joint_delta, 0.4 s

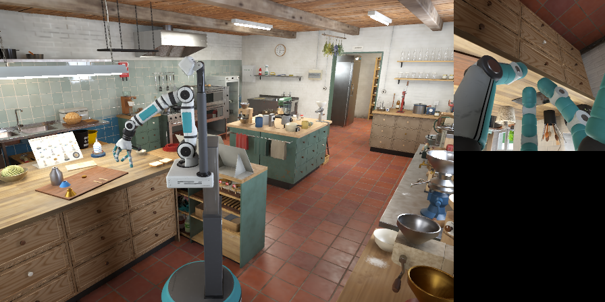R joints 1 -8 132 2 33 -40, 507 2 358, 40 2 -92, 72 61 32, 20, tips 0 -18 146, 113 -36 129, 11 14 147, -11 14 146, -113 -37 129. Torso joints 860. Base. Camera -189 1826 975, -1 -96 -30, -100 1 0

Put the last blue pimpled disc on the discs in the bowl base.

R500500500500500500501t500499500i500500501m500500500r500500500l500501500 B598499460
